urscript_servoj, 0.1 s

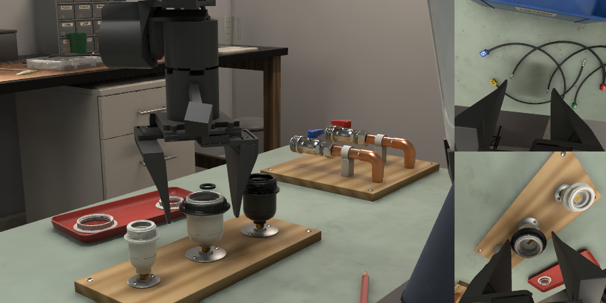R joints 28 11 105 63 91 64, 306 -124 64, 1 -1 -100, 58 82 0, 70. L joints 1 27 73 82 89 -3, 399 296 113, -4 -1 -100, 6 100 -1, 75. Camera -159 357 288, 65 -73 -24, -75 -66 -2
servoj([0.4953, 0.1985, 1.8329, 1.1036, 1.5816, 1.1130]) # right
rq_move(18) # right
servoj([0.0110, 0.4720, 1.2768, 1.4301, 1.5585, -0.0509]) # left
rq_move(0) # left

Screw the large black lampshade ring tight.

servoj([0.5293, 0.2503, 1.7663, 1.1133, 1.5814, 0.6911]) # right
